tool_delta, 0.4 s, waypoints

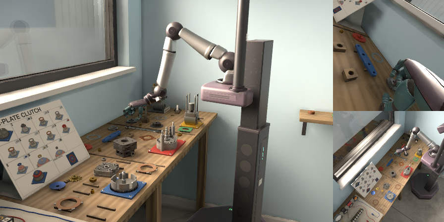R -198 547 1832, -34 94 -11, -90 -35 -27, 27, tips 16 18 107, 16 76 108, 6 43 74, -10 40 66, -22 39 59. Base. Camera 618, 0 26 97, 100 -1 0

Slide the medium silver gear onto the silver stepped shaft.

R360490523535540502501t500500500i500500500m500500500r500500499l500500500
